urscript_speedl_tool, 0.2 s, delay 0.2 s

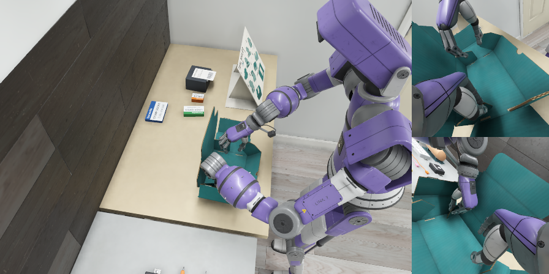R 127 1033 821, -8 100 0, -98 -8 -20, 44, tips 16 19 124, 21 77 125, 4 80 125, -12 84 122. L 56 1094 691, -2 98 -21, -6 -21 -98, 0, tips 17 -38 124, 17 -49 125, 6 -45 62, -10 -44 55. Base. Camera 1147, 1 76 65, 100 -1 0

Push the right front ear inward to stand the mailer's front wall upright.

speedl(in_tool([-0.062, -0.091, -0.022, -0.07, -0.04, 0.70]), a=5) # right
rq_move(103) # right
set_thumb([0.000, 0.000, 0.000]) # right
set_index([0.000, 0.000, 0.000]) # right
set_middle([0.000, 0.000, 0.000]) # right
set_ring([0.000, 0.000, 0.000]) # right
speedl(in_tool([0.000, 0.000, 0.000, 0.00, 0.00, 0.00]), a=5) # left
rq_move(255) # left
set_thumb([0.000, 0.000, 0.000]) # left
set_index([0.000, 0.000, 0.000]) # left
set_middle([0.000, 0.000, 0.000]) # left
set_ring([0.000, 0.000, 0.000]) # left
set_base([0.000, 0.000, 0.00])
